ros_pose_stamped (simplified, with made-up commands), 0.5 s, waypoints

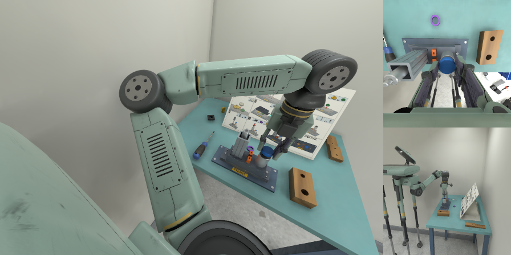R 582 -30 148, 0 0 -100, 2 -100 0, 36. Base. Camera 226 45 484, 62 40 -68, 54 -84 0
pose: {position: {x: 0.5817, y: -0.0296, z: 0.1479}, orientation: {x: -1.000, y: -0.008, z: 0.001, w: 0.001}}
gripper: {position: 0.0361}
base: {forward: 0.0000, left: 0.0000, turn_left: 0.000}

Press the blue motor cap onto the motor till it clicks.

pose: {position: {x: 0.5817, y: -0.0296, z: 0.1379}, orientation: {x: -1.000, y: -0.008, z: 0.002, w: -0.002}}
gripper: {position: 0.0002}
base: {forward: -0.0002, left: -0.0002, turn_left: 0.000}
